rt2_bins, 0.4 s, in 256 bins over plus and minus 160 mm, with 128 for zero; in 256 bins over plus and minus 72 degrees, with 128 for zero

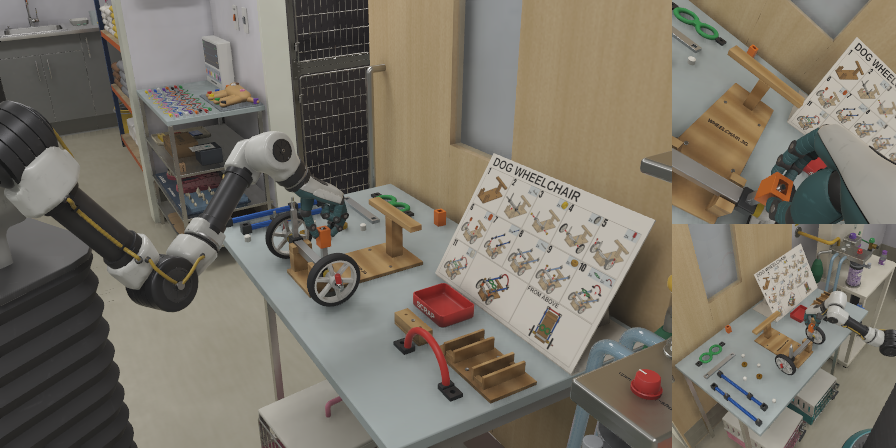R 526 -348 163, 1 1 -100, 85 -53 0, 19, tips 15 28 124, 24 62 126, 6 62 125, -10 43 56, -22 42 51. Base. Camera -450 -1059 734, 75 52 -42, 55 -83 -5

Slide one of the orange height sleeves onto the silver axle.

0 127 128 103 127 128 128 244 128 128 128 128 128 128 128 128 128 128 128 128 128 128 128 128 128 128
